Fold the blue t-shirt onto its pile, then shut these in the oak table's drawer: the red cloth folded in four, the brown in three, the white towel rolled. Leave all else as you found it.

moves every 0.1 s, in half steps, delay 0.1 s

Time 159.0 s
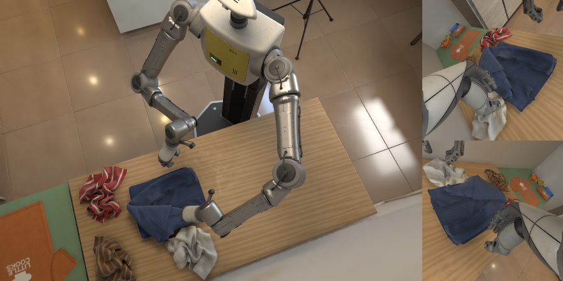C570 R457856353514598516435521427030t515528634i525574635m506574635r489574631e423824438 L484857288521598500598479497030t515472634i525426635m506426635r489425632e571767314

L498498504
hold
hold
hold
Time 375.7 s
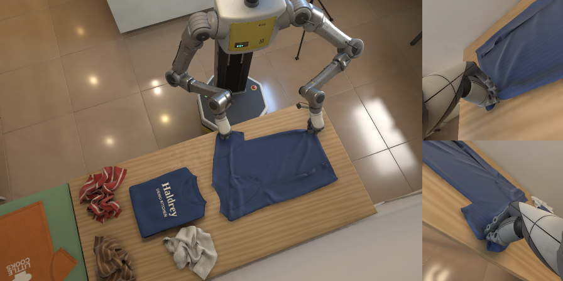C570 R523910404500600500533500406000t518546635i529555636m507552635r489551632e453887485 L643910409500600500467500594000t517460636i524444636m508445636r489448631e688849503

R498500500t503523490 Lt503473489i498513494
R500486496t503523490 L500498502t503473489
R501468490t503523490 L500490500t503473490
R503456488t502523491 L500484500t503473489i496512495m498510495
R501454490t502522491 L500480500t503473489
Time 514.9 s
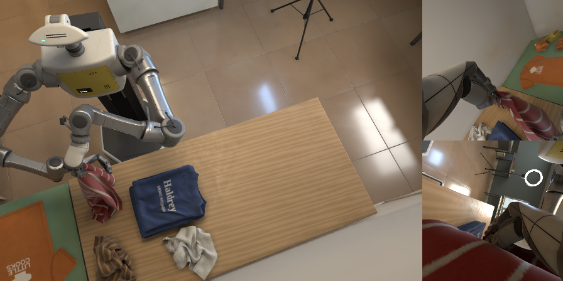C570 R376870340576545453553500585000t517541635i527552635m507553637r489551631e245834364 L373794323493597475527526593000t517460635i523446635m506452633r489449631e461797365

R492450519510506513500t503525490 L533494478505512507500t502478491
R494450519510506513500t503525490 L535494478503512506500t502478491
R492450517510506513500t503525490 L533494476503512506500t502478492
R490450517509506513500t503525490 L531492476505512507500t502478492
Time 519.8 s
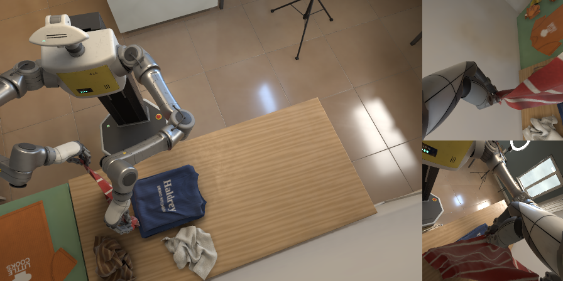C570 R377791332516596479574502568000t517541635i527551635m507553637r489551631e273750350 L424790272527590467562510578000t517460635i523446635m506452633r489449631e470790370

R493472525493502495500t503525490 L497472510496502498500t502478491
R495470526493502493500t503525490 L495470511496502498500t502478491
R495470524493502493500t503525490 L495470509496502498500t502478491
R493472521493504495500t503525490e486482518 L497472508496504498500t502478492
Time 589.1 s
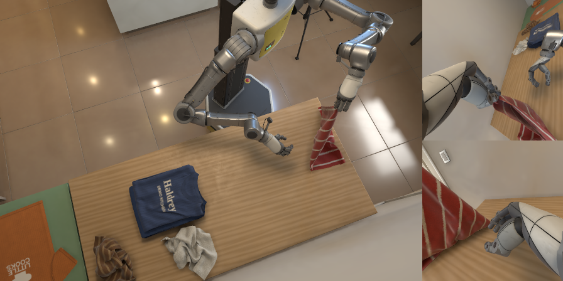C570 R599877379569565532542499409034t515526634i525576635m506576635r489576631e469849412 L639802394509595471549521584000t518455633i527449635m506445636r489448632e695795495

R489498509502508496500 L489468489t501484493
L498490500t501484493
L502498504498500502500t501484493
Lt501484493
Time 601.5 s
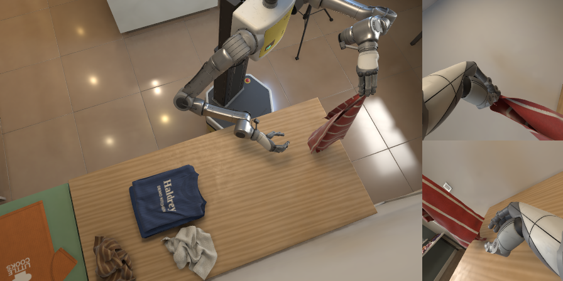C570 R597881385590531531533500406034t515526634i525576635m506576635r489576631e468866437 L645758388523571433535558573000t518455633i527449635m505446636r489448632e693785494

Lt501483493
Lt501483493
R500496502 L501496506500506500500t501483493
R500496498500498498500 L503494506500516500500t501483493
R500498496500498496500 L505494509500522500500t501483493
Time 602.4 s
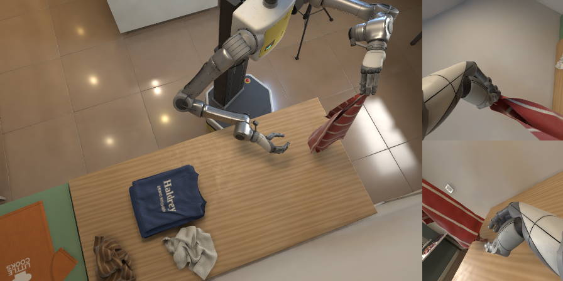C570 R597880383590528533535500406034t515526634i525576635m506576635r489576631e467864435 L646757388509571430550558565000t518455633i527449635m505446636r489448632e697785498

R498496496500498496500 L505492507500524500500t501483493
R498496496500498496500 L505494507500524502500t501483493
R498498496500498498500 L505494507500524502500t501483493
R498498496500496498500 L505492505500524500500t501483493
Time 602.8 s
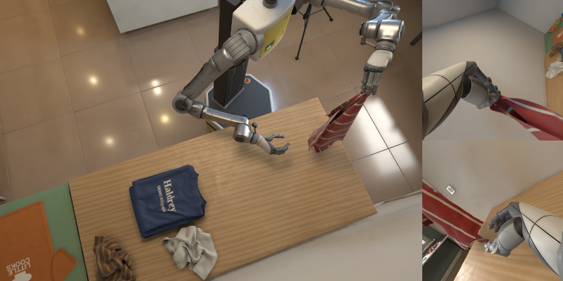C570 R597880382590525535536500407034t515526634i525576635m506576635r489576631e466861431 L646756389494571430562558553000t518455633i527449635m505446636r489448632e698784501

R498496498500496496500 L505492505500524500500t501483493
R498496496502498496500 L505494507500524500500t501483493
R498498496 L505494507500522500500t501483493
R500498496500498496500 L505494505500522500500t501483493
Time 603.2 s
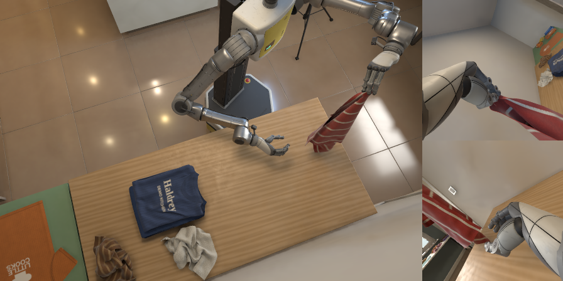C570 R597880381590523537538500408034t515526634i525576635m506576635r489576631e466859428 L647755389483571431570558542000t518455633i527449635m505446636r489448632e698784500

R500496496 L505494505500524500500t501483493
R498498498500498498500 L503494504500520500500t501483493
Lt501483493
Lt501483493
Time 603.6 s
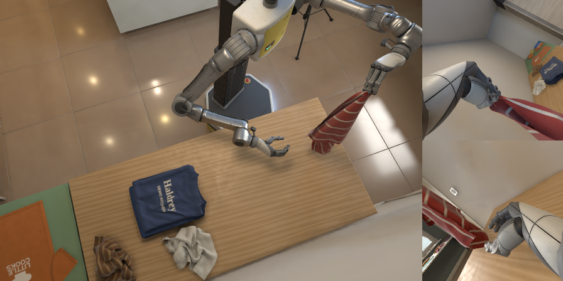C570 R597880379590521539539500408034t515526634i525576635m506576635r489576631e466857426 L647754389473570435575558531000t518455633i527449635m505446636r489448632e695785496

R500496504 Lt501483493
Lt501483493
Lt501483493
L500498504t501483493
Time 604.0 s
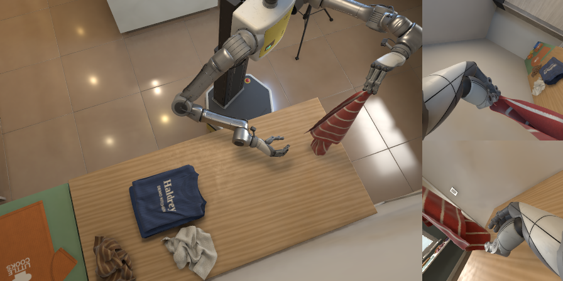C570 R596880380590521539539500408034t515526634i525576635m506576635r489576631e466857426 L647754390473571435576558531000t518455633i527449635m505446636r489448632e695785496

Lt501483493
Lt501483493
Lt501483493
Lt501483493
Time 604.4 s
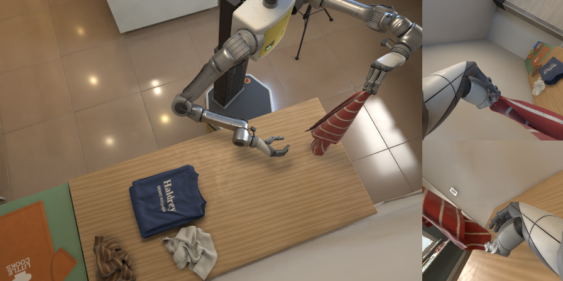C570 R596880380590521539539500408034t515526634i525576635m506576635r489576631e466857426 L647754390473571435575558531000t518455633i527449635m505446636r489448632e695785496

Lt501483493
Lt501483493
Lt501483493
Lt501483493
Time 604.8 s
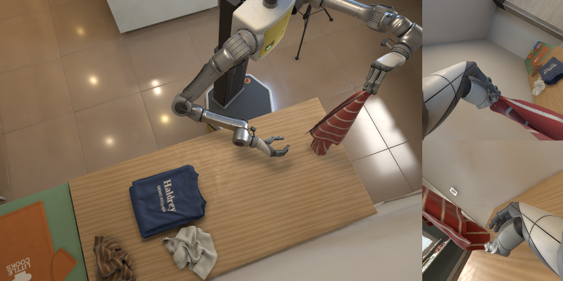C570 R597880380590521539539500408034t515526634i525576635m506576635r489576631e466857426 L647754390473571435575558531000t518455633i527449635m505446636r489448632e695785496

Lt501483493
Lt501483493
Lt501483493
Lt501483493
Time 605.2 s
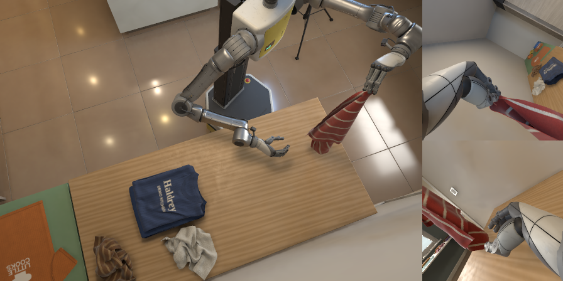C570 R597880380590521539539500408034t515526634i525576635m506576635r489576631e466857426 L647754390473571435575558531000t518455633i527449635m505446636r489448632e695785496

Lt501483493
Lt501483493
Lt501483493
Lt501483493
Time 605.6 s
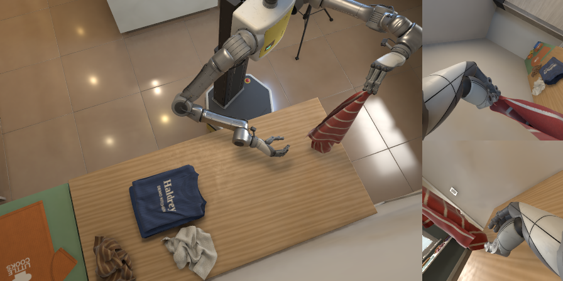C570 R597880380590521539539500408034t515526634i525576635m506576635r489576631e466857426 L647754390473571435575558531000t518455633i527449635m505446636r489448632e695785496

Lt501483493
Lt501483493
Lt501483493
Lt501483493
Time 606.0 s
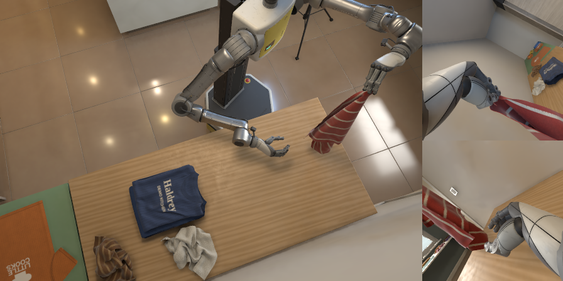C570 R597880380590521539539500408034t515526634i525576635m506576635r489576631e466857426 L647754390473571435575558531000t518455633i527449635m505446636r489448632e695785496

Lt501483493
Lt501483493
Lt501483493
Lt501483493
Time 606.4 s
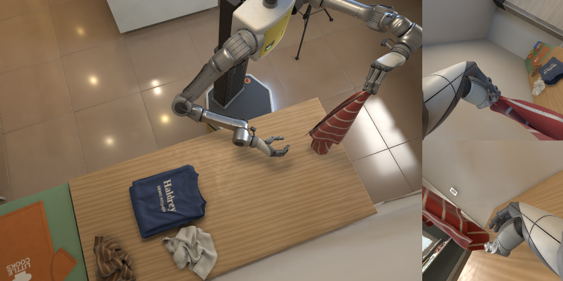C570 R597880380590521539539500408034t515526634i525576635m506576635r489576631e466857426 L647754390473571435575558531000t518455633i527449635m505446636r489448632e695785496

Lt501483493
Lt501483493
Lt501483493
Lt501483493
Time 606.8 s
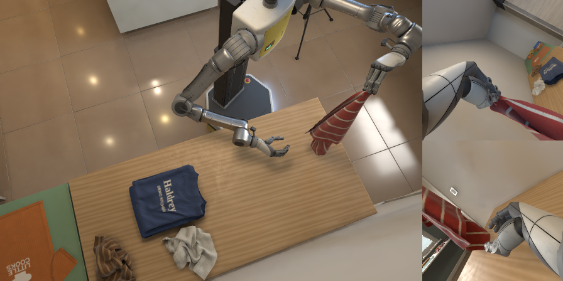C570 R597880380590521539539500408034t515526634i525576635m506576635r489576631e466857426 L647754390473571435575558531000t518455633i527449635m505446636r489448632e695785496

Lt501483493
Lt501483493
Lt501483493
Lt501483493
Lt501483493
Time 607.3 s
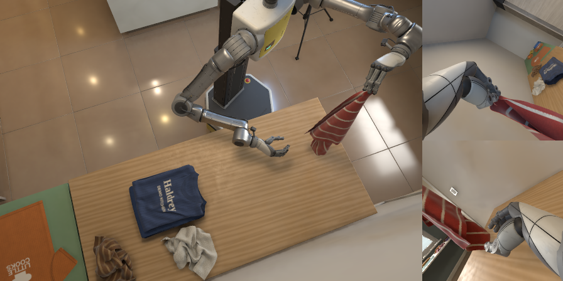C570 R597880380590521539539500408034t515526634i525576635m506576635r489576631e466857426 L647754390473571435575558531000t518455633i527449635m505446636r489448632e695785496

Lt501483493
Lt501483493
Lt501483493
Lt501483493
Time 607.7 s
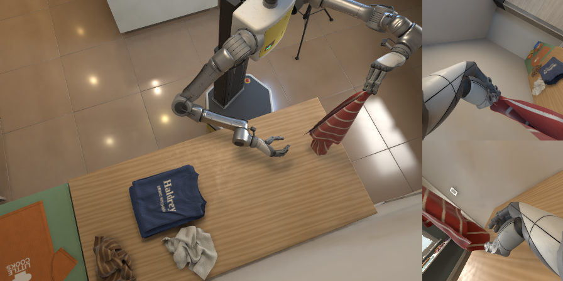C570 R597880380590521539539500408034t515526634i525576635m506576635r489576631e466857426 L647754390473571435575558531000t518455633i527449635m505446636r489448632e695785496

Lt501483493
Lt501483493
Lt501483493
Lt501483493
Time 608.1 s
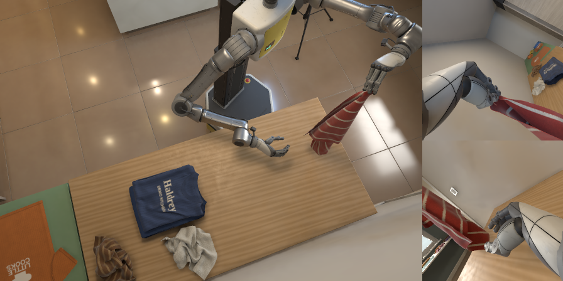C570 R597880380590521539539500408034t515526634i525576635m506576635r489576631e466857426 L647754390473571435575558531000t518455633i527449635m505446636r489448632e695785496

Lt501483493
Lt501483493
Lt501483493
Lt501483493
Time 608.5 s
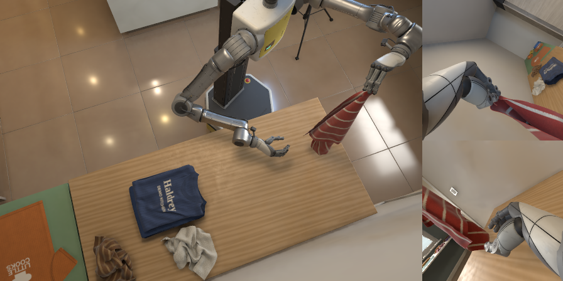C570 R597880380590521539539500408034t515526634i525576635m506576635r489576631e466857426 L647754390473571435575558531000t518455633i527449635m505446636r489448632e695785496

Lt501483493
Lt501483493
Lt501483493
Lt501483493
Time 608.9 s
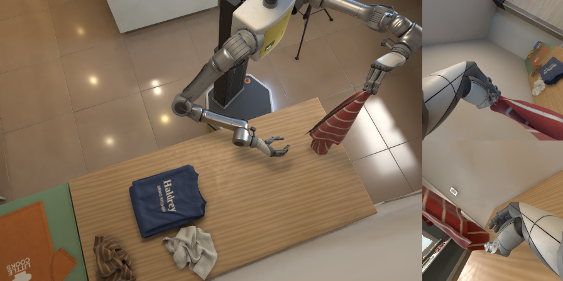C570 R597880380590521539539500408034t515526634i525576635m506576635r489576631e466857426 L647754390473571435575558531000t518455633i527449635m505446636r489448632e695785496

Lt501483493
Lt501483493
Lt501483493
Lt501483493
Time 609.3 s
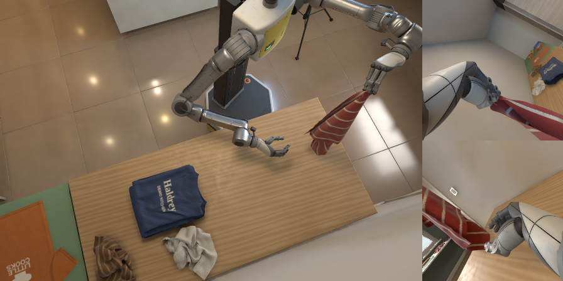C570 R597880380590521539539500408034t515526634i525576635m506576635r489576631e466857426 L647754390473571435575558531000t518455633i527449635m505446636r489448632e695785496

Lt501483493
Lt501483493
Lt501483493
R509498507t500499500i500501500m500501500r500501500 Lt501483493
R527496513500500498500 Lt501483493
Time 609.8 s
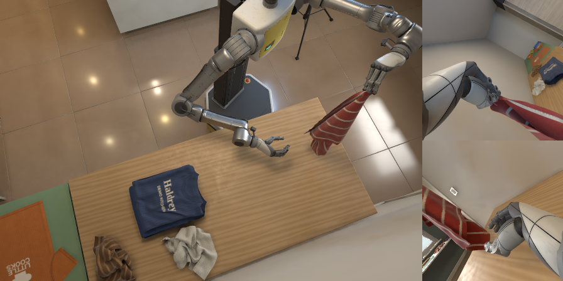C570 R597880380590521539539500408034t515526634i525576635m506576635r489576631e466857426 L647754390473571435575558531000t518455633i527449635m505446636r489448632e695785496

R540496517502500496500 Lt501483493
R542496519503500494500 Lt501483493
R542496519 Lt501483493
R542498519500500496500 Lt501483493
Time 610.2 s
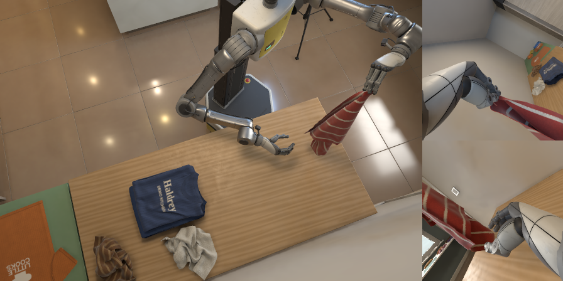C570 R604879382590518539539500408035t514525634i525577635m506577635r489577631e472864427 L647754390473571435575558531000t518455633i527449635m505446636r489448632e695785496

R542496519500500496500 Lt501483493
R540496519502500496500 Lt501483493
R530496516502500496500 Lt501483493
R515498510 Lt501483493
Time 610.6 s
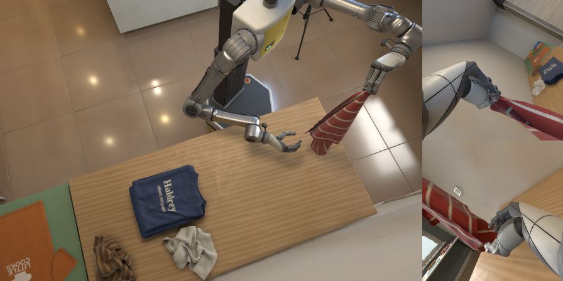C570 R614879386591514539540500408035t514525634i525577635m506577635r489577631e481873431 L647754390473571435575558531000t518455633i527449635m505446636r489448632e695785496

Lt501483493
Lt501483493
Lt501483493
Lt501483493
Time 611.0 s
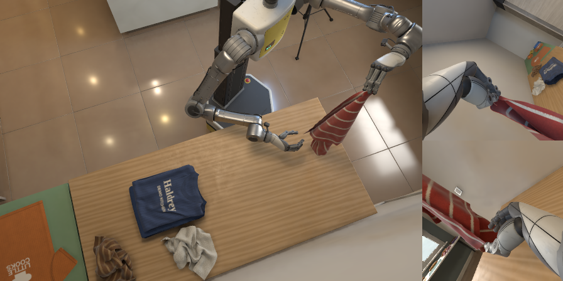C570 R615879387591514539539500408035t514525634i525577635m506577635r489577631e482874431 L647754390473571435575558531000t518455633i527449635m505446636r489448632e695785496

Lt501483493
Lt501483493
Lt501483493
Lt501483493
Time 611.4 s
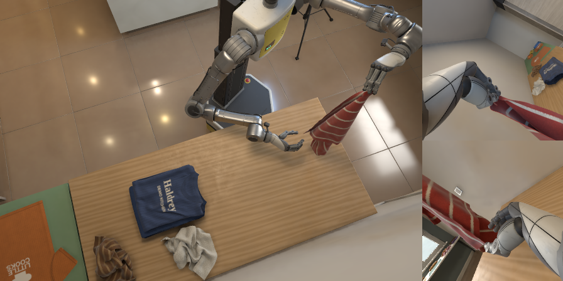C570 R615879387591514539539500408035t514525634i525577635m506577635r489577631e482874431 L647754390473571435575558531000t518455633i527449635m505446636r489448632e695785496

Lt501483493
Lt501483493
Lt501483493
Lt501483493
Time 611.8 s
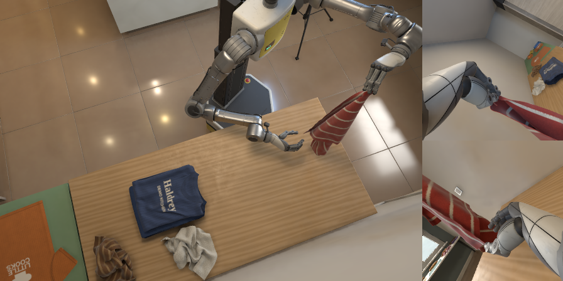C570 R615879387591514539539500408035t514525634i525577635m506577635r489577631e482874431 L647754390473571435575558531000t518455633i527449635m505446636r489448632e695785496

Lt501483493
Lt501483493
Lt501483493
Lt501483493
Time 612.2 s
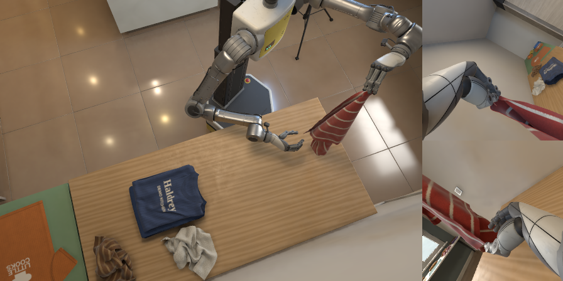C570 R615879387591514539539500408035t514525634i525577635m506577635r489577631e482874431 L647754390473571435575558531000t518455633i527449635m505446636r489448632e695785496

Lt501483493
Lt501483493
Lt501483493
Lt501483493
Lt501483493
Lt501483493
Lt501483493
Lt501483493
Lt501483493
Lt501483493
Lt501483493
